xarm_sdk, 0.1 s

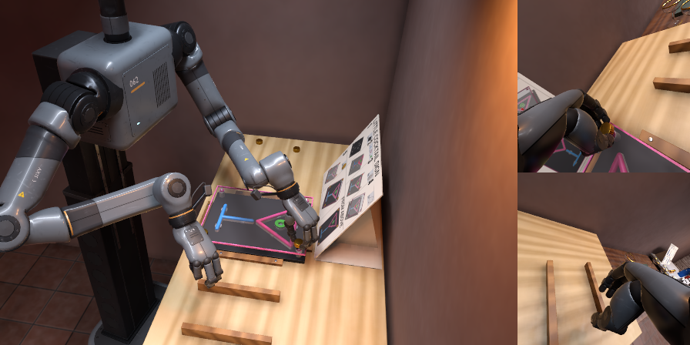R 402 -260 142, 0 2 -100, 83 -56 -1, 38, tips 17 19 123, 26 74 124, 6 74 125, -13 40 66. L 557 -4 72, -1 0 -100, -95 33 1, 18, tips 17 -30 124, 25 -65 124, 6 -63 124, -13 -42 57. Base. Camera 798 -937 1006, -29 75 -59, 93 37 1
right.set_servo_cartesian([401.8, -260.4, 142.0, -179.3, -0.8, 56.1])
right.set_gripper_position(341)
right.move_thumb(16.8, 19.1, 123.4)
right.move_index(26.0, 74.3, 124.2)
right.move_middle(5.6, 73.9, 124.6)
right.move_ring(-13.1, 40.3, 66.3)
left.set_servo_cartesian([556.7, -3.6, 72.0, 179.7, -0.3, -109.0])
left.set_gripper_position(155)
left.move_thumb(16.6, -29.8, 123.5)
left.move_index(25.1, -64.9, 124.4)
left.move_middle(5.6, -62.6, 124.2)
left.move_ring(-13.5, -42.1, 56.9)
base.move(0.0, 0.0, 0.0)

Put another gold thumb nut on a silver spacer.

right.set_servo_cartesian([401.6, -260.1, 142.2, -179.4, -0.8, 56.1])
right.set_gripper_position(335)
right.move_thumb(16.9, 19.2, 123.4)
right.move_middle(5.6, 73.6, 124.5)
right.move_ring(-13.3, 40.7, 66.1)
left.set_servo_cartesian([557.4, -0.8, 67.4, 179.7, -0.3, -109.0])
left.set_gripper_position(25)
left.move_thumb(18.4, -42.5, 119.8)
left.move_index(24.2, -58.2, 122.6)
left.move_middle(5.6, -56.6, 122.5)
left.move_ring(-13.3, -41.4, 57.4)
